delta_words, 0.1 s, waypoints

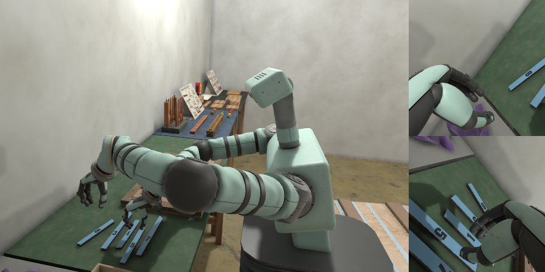R -203 586 788, 1 100 0, -99 0 16, 25, tips 12 21 104, 18 58 106, 3 58 105. L -288 443 694, 0 100 0, 93 0 -38, 26, tips 13 -20 104, 18 -58 105, 3 -59 105. Base. Camera 638, 1 32 95, 100 -4 0

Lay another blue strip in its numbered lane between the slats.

R down 26 ccw 1 close 1t500500500i499501499m500499500 L right 0 cw 1 open 1t500500500i500499500m500500500 B500500500
